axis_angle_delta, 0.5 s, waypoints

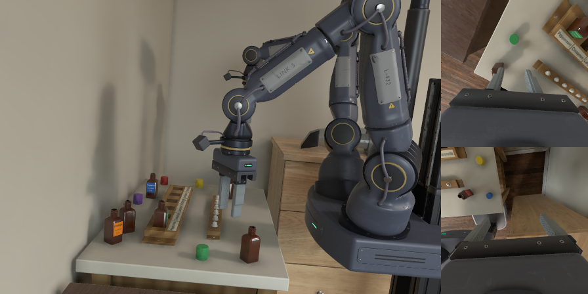R 357 -399 243, 0 0 -100, 0 -100 0, 110. L 411 235 107, 1 0 -100, 50 -87 1, 46. Base. Camera 434 1077 383, 1 -99 -17, -100 -2 8

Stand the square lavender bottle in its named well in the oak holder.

right position: 0.0 0.0 0.0; rotation: -0.54 -0.84 0.00 0.1
left position: -5.1 2.5 -0.8; rotation: 0.05 0.06 1.00 8.7
base: 0.0 0.0 0.0
